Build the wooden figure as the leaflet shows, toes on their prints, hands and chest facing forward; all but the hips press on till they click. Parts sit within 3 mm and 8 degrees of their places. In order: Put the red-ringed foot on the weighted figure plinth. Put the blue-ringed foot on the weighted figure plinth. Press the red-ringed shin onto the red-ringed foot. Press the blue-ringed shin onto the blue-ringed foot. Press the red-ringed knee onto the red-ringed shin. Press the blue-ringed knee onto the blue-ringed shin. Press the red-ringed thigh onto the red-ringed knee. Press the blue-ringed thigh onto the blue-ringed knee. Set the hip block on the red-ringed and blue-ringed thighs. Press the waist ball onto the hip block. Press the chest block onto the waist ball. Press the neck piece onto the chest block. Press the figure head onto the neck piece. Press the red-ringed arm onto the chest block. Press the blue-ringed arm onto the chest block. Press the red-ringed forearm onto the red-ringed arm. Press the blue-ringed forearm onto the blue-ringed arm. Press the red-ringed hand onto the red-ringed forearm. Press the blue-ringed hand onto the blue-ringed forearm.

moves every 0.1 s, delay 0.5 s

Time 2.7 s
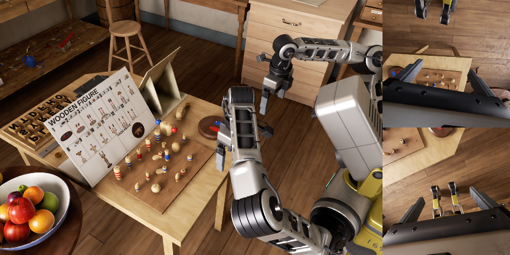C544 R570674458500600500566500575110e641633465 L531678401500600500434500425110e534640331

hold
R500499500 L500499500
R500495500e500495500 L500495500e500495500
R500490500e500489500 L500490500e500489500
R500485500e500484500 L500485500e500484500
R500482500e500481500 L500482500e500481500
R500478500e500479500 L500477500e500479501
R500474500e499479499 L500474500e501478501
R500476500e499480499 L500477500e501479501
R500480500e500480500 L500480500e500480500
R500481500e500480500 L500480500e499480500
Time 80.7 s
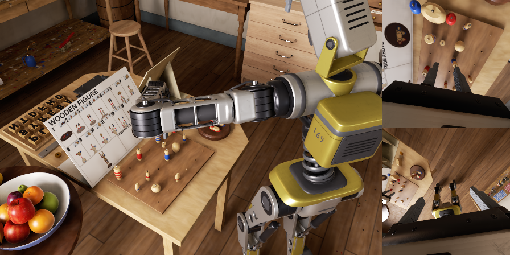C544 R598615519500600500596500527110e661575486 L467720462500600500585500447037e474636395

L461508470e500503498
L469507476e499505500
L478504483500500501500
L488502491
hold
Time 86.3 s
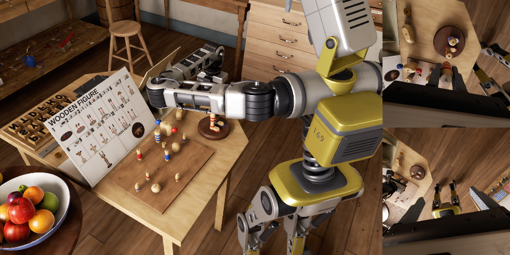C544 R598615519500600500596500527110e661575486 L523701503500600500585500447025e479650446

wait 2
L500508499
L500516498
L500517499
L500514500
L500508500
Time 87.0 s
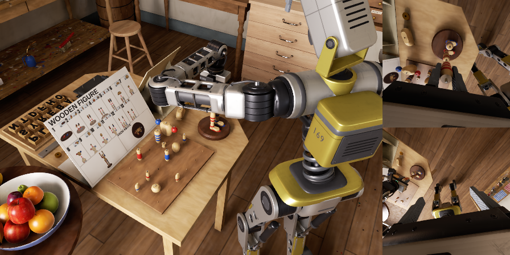C544 R598615519500600500596500527110e661575486 L524701503500600500585500447025e479650446

hold
hold
hold
L500503500
L500508500
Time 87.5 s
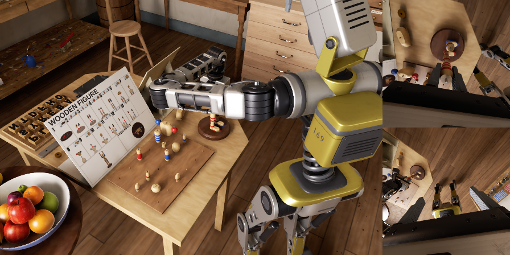C544 R598615519500600500596500527110e661575486 L524708503500600500585500447025e479653446

L500510500
L500512500
L500513500
hold
hold
L499508498
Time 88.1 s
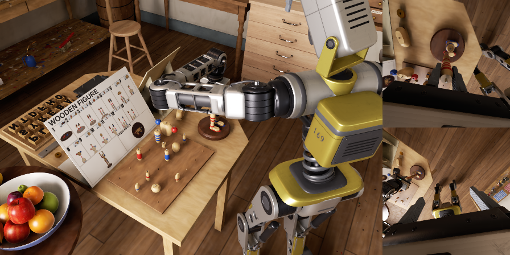C544 R599615519500600500596500527110e661574486 L524709503500600500585500447025e480653446

L499504498
L499501499
L500498499
L500497499
hold
L500497500
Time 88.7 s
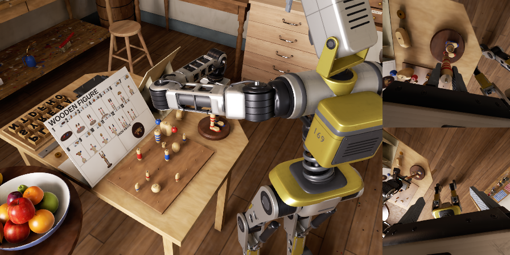C544 R599615519500600500596500527110e661575486 L524710503500600501585500447025e479653446

hold
hold
L500498500
L500500500500500500512
hold
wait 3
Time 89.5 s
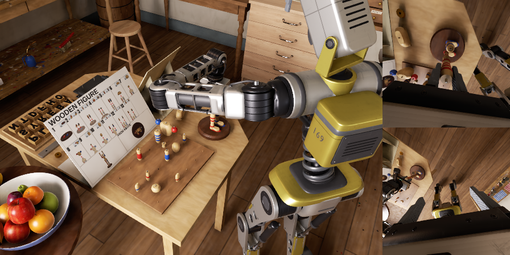C544 R598615519500600500596500527110e661575486 L524710503500600500585500447025e480653446

hold
L500489500
L500476500e498488502
L500468500e498484503
L498468499
L489478496
L478493491
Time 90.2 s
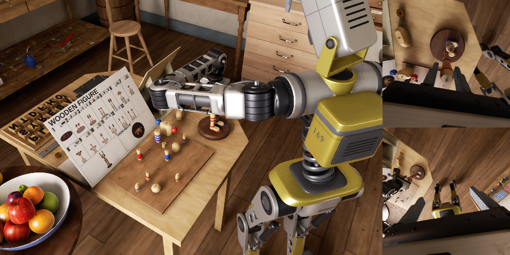C544 R598615519500600500596500527110e661575486 L524706503500600500585500447037e479652446

L467507487
L459518485
L455524484
L455526485
L456527486
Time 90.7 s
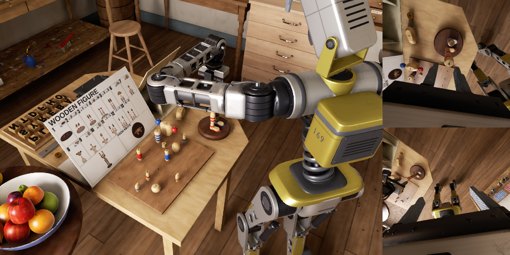C544 R598615519500600500596500527110e661575486 L517695500500600500585500447037e477646442

L457527487
L457527487
L457528487
L457528487
L459527488500500501500
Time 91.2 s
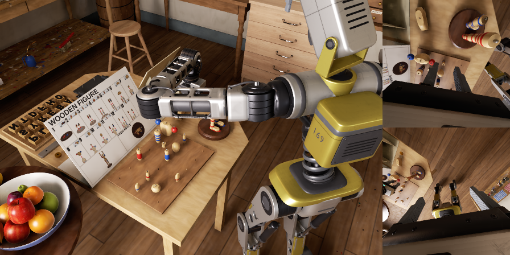C544 R598615519500600500596500527110e661575486 L493709492501600500585499447037e472647424

L467522491
L478515493
L489508497
hold
L500500500
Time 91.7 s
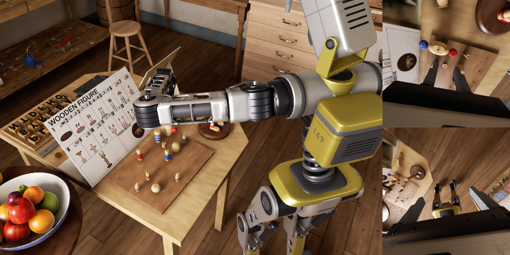C544 R598615519500600500596500527110e661575486 L472723485500600500585499447037e472647416

hold
hold
hold
L500510501
L499520502
L499524501
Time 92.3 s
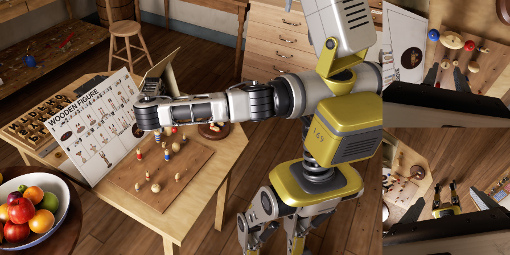C544 R598615519500600500596500527110e661575486 L466727483500600500585500447037e472648416

L500522501
L501518500e501503508
L501514500e501502506
L499507500
hold
L500500500
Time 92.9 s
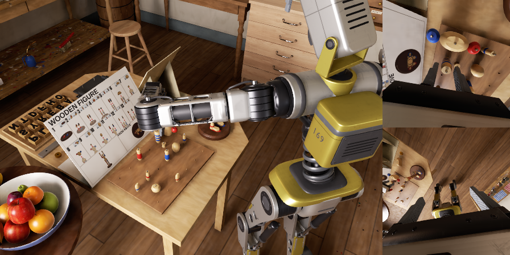C544 R598615519500600500596500527110e661575486 L465736484500600500585500447037e472652419

hold
hold
L500500500500500500463
hold
hold
